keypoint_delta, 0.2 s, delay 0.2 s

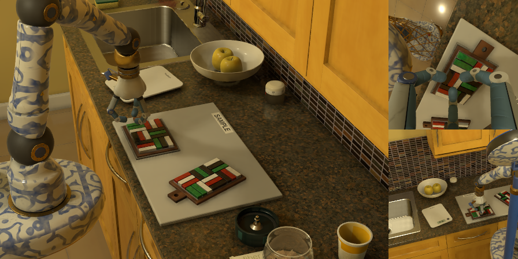R -184 987 1576, 0 100 0, 95 0 30, 28, tips 0 -22 132, 19 11 133, -19 11 132. Base. Camera 1056, 0 54 84, 100 1 0

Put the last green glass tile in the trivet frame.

R526465424505500500496501497t500500500i500500500m500500500 B500500500
